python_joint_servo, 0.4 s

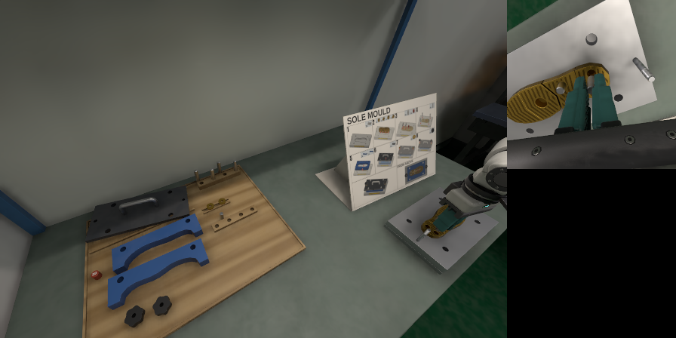R joints 120 100 -117 122 84 -62 23, 467 -430 79, 0 0 -100, 36 93 0, 10. Torso joints 462. Base. Head -35 42. Camera 511 147 540, 61 -42 -67, -57 -82 0
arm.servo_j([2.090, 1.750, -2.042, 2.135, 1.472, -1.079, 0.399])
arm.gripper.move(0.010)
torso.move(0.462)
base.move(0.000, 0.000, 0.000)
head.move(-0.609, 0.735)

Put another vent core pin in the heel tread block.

arm.servo_j([2.088, 1.718, -2.073, 2.125, 1.427, -1.068, 0.410])
arm.gripper.move(0.000)
head.move(-0.607, 0.735)
